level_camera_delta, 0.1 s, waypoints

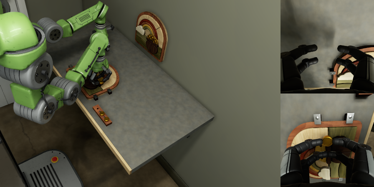R -122 936 970, 0 100 -1, -80 -1 -60, 20, tips 18 -17 130, 18 19 130, -18 6 130, -18 -6 130. L -145 930 1251, 0 100 0, 57 0 -82, 45, tips 18 30 131, 18 -30 130, -18 -31 130, -18 31 130. Base. Camera 984, 8 72 69, 99 -10 0

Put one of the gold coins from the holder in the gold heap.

R500501529501499500486t500505497i500491496m500492495r500508495 L500500500500500500500t500500500i500500500m500500500r500500500 B500501500
